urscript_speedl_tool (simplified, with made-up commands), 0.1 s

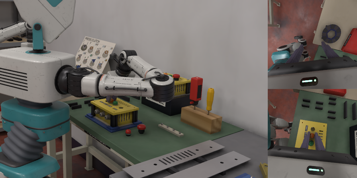R -91 492 1552, -30 86 41, 80 0 59, 21. L -510 429 1755, 0 100 0, 50 0 87, 84. Base. Camera 598, 1 27 96, 100 -3 0

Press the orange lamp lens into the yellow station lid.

right: speedl(in_tool([-0.011, 0.002, 0.017, 0.00, 0.00, 0.00]), a=5)
right: rq_move(254)
left: speedl(in_tool([0.000, 0.000, 0.000, 0.00, 0.00, 0.00]), a=5)
left: rq_move(88)
set_base([0.000, 0.000, 0.00])
